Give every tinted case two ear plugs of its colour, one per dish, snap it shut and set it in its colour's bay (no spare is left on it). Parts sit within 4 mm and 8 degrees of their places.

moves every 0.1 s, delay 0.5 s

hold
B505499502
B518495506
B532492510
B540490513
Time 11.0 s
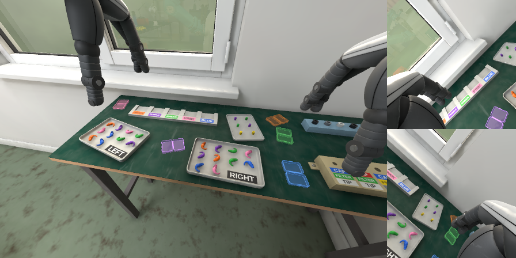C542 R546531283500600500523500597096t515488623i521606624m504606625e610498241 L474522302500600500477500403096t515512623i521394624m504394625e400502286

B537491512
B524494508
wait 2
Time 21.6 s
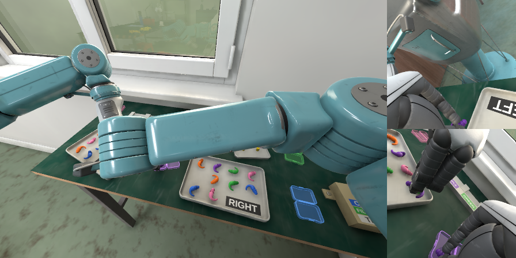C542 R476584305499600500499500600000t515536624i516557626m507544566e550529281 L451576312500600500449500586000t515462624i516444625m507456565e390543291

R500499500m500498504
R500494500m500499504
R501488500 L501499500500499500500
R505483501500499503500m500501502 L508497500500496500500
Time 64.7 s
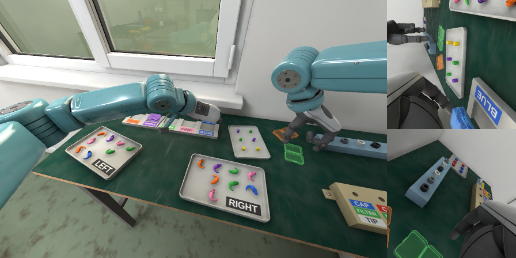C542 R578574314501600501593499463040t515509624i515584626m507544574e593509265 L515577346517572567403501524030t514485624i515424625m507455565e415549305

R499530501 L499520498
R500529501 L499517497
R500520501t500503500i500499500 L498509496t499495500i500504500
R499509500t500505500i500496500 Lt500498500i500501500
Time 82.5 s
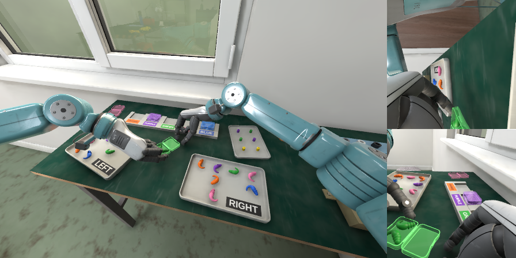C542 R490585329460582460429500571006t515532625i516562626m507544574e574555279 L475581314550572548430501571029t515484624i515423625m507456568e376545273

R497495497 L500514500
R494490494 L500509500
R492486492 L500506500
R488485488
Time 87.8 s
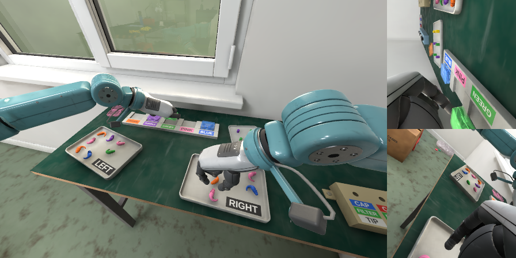C542 R513578286500600500409500541010t515529624i515564625m507543574e605540265 L479580355517572568403500524029t514484624i515423625m507456565e389545290

Rt500504500i501494500 L500500500t500502500i500498500
Rt500504500i501494500 Lt500503500i500498500
Rt500501499i500497499 Lt500506500i500494500m500500501
Rt501505498i501494497m500500498 Lt501504500m500500505
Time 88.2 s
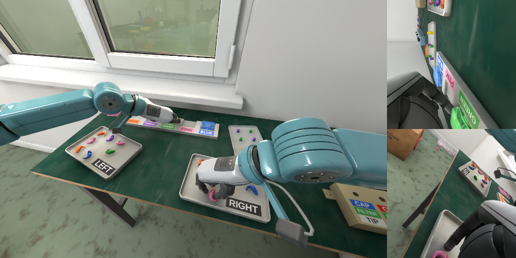C542 R512585285500600500409500541005t515532624i515561626m507543574e606545264 L479584353517572568403500524030t514485624i515423625m507456565e389547289

Rm500500497 Lm500500506
Rt501507498i501494498m500500497 Lm500500506
Rm500500497 L500499500m500500504
R500496500m500500497 L500493500
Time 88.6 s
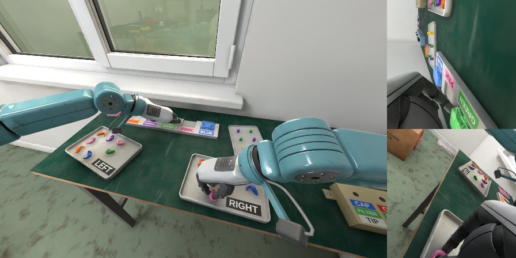C542 R512585285500600500409500541000t515535625i516557626m506543574e606545264 L479584353517572567403501524034t514487624i515420625m507456565e389547289

R500490500m500500497e500491500 L499487500500499500500m500500502
R500481500e500485501 L497484501499494500500
R500475500m500500497e499483501 L493484502497488500500
R500482501 L490487504495482500500
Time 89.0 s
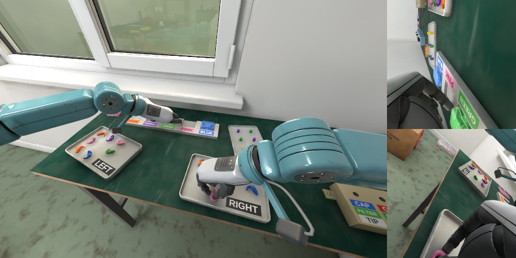C542 R512585285500600500409500541000t516535624i516555625m507543572e606545264 L479584353517572567403501524039t515491624i515416625m507456571e389547289

R499493500 L487489505495477500500
L485492506494473500500
L483492508493470499500
L483493508493469498500
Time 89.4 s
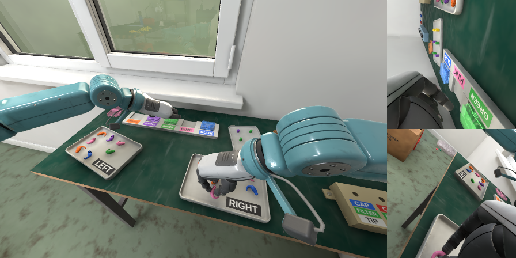C542 R512579285500600500409500541000t516535624i516555625m507544568e606542265 L478578354513573567402501518040t515491624i515416625m507457574e389545289

L483495507493470497500
L482496508494470497500e508494507
L482497508495470496500e508493507
L481497508495469496500
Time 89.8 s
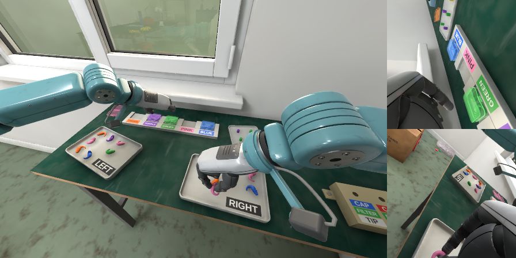C542 R512576285500600500409500541000t516535624i516555625m507544566e605539265 L472575356493578563401501488040t515491624i515416625m507457574e389542290

L481498508495469495500
L481498508496470494500
L480498508496470494500
L480499509497470494500
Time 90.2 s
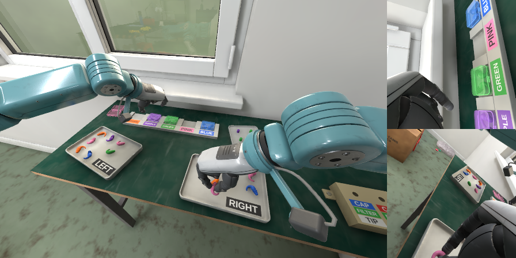C542 R512576285500600500409500541000t516535624i516555625m507544566e605539265 L462572359469584544419501441040t515491624i515416625m507457574e392541293

L480499508498470494500
L479499507499470494500e508497505
L479499508500470493500e507496504
L479500508501470493500
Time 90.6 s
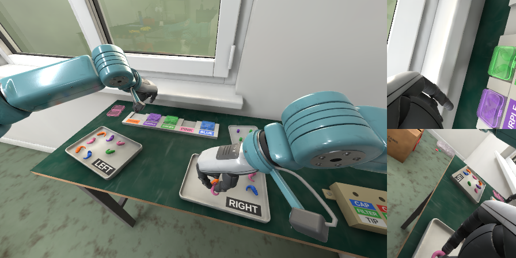C542 R512576285500600500409500541000t516535624i516555625m507544566e605539265 L455572361462589524449501414040t515491624i515416625m507457574e396539296

L479500507501471494500
L479500507502471494500
L479501507503470494500
L479501506503470494500
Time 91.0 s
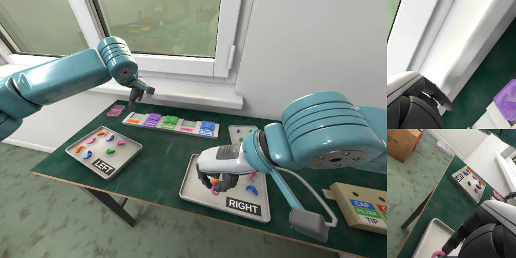C542 R512576285500600500409500541000t516535624i516555625m507544566e605539265 L445571364465594502497501400040t515491624i515416625m507457574e400539299

L478501506504470495500
L479501506505470495500e507498504
L479502506505470496500
L479502506506470497500
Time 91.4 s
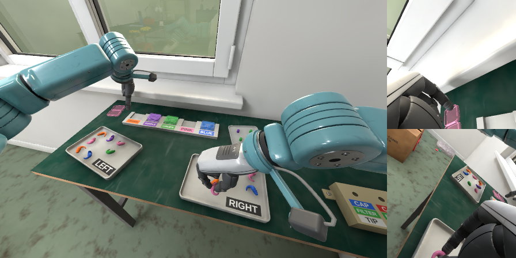C542 R512576285500600500409500541000t516535624i516555625m507544566e605539265 L437571367475597492535501406040t515491624i515416625m507457574e403539300

L479503505506471497500
L480503505506472498500
L482504505506474498500
L485505504506478499500e507499503
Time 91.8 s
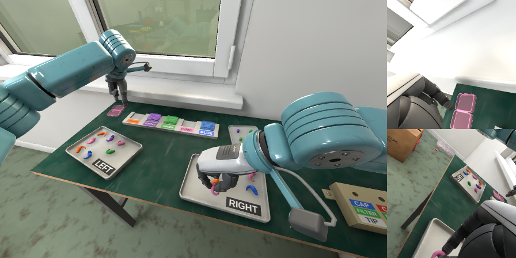C542 R512576285500600500409500541000t516535624i516555625m507544566e605539265 L427572370490599489577501436040t515491624i515416625m507457574e406539302

L489505502504484500500e505497502
L494502501502491501500
hold
hold
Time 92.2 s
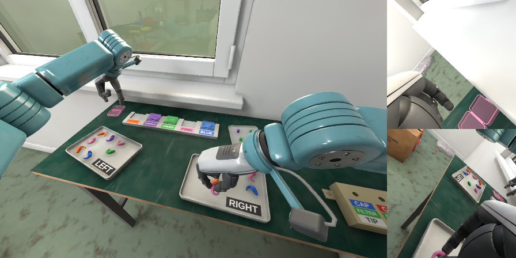C542 R512576285500600500409500541000t516535624i516555625m507544566e605539265 L420573372498600494595501469040t515491624i515416625m507457574e410540304

L500517501
L500532502
L499531501
L500519500500500499500t500497500i500503500
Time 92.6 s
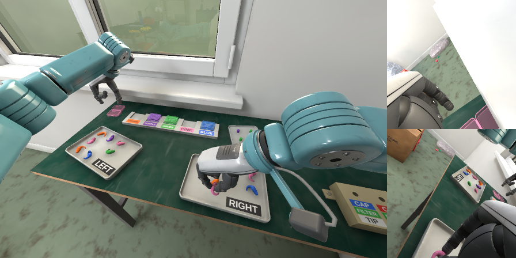C542 R512576285500600500409500541000t516535624i516555625m507544566e605539265 L415575373499600500600501494040t515491624i515416625m507457574e413539305

L500509500t500495500i500505500
Li500505500
Lt500496500i500505500
Lt500496500i500505500
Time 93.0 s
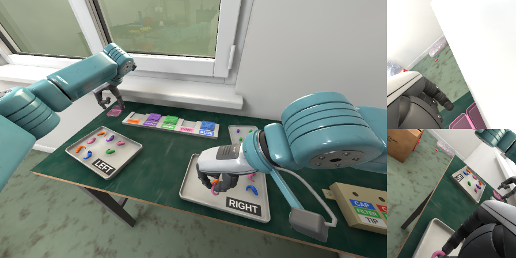C542 R512576285500600500409500541000t516535624i516555625m507544566e605539265 L415583374499600500600501494040t515491624i515416625m507457574e413543305

Li500505500
Lt500496500i500505500
Li500505500
Lt501497500i501503500m500500499
Lt501494499i501506499m500500497
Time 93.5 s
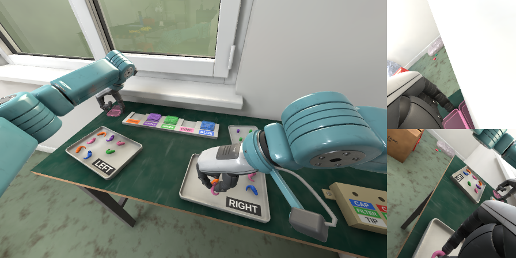C542 R512576285500600500409500541000t516535624i516555625m507544566e605539265 L415586374499600500600501494035t515488624i515419625m507457574e413545305

hold
L500497500t501494499i501507499m500500497
L501491499m500500497
L504482496500502500500
L510475492500506500500t500494500m500500497e491487497
L520472483501511500500e483478493
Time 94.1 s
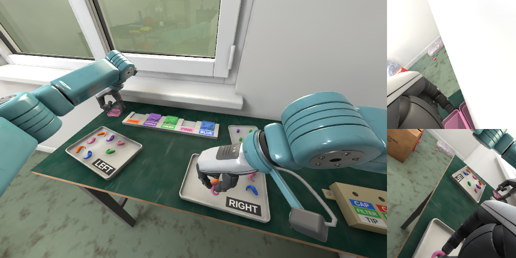C542 R512576285500600500409500541000t516535624i516555625m507544566e605539265 L415586374499600500600501494030t515485624i515423625m507456572e413545305

L531474474500516500500m500500497e479472489
L538480465499519500500e482472489
L543487461499520500500e486478490
L546491459499519499500e493480493
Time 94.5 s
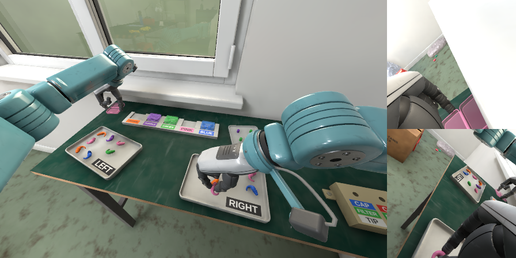C542 R512576285500600500409500541000t516535624i516555625m507544566e605539265 L416581372499600500600501492030t515485624i515424625m507456569e412544305

L548494458499518499500e500483497
L550497457499517500500e507480500
L550500457499515500500e517471502
L550503457499513499500e524465502
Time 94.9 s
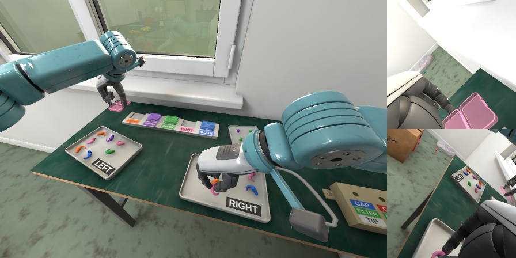C542 R512576285500600500409500541000t516535624i516555625m507544566e605539265 L430571360499600501595502468030t515485624i515424625m507456566e404533301

Re500501500 L550506457499511499500e532462501
L547511459499508499500e541463501
L543515463499506500500e543474503
L532518472e535491506
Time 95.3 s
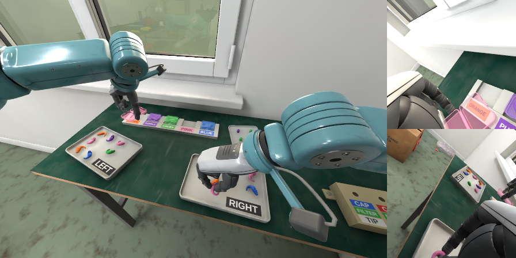C542 R512576285500600500409500541000t516535624i516555625m507544566e605539265 L450569342499600501583502444030t515485624i515424625m507456566e404525299

L521519482499502499500
L511513491
hold
hold
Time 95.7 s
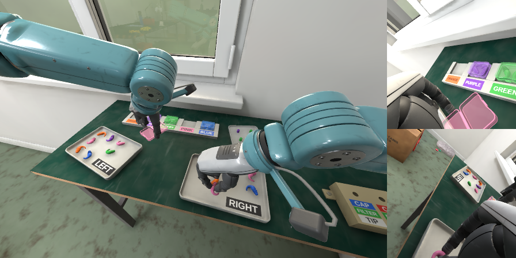C542 R512576285500600500409500541000t516535624i516555625m507544566e605539265 L468572327499600501575501434030t515485624i515424625m507456566e417510300

hold
L500510499
L500520499
L499519500
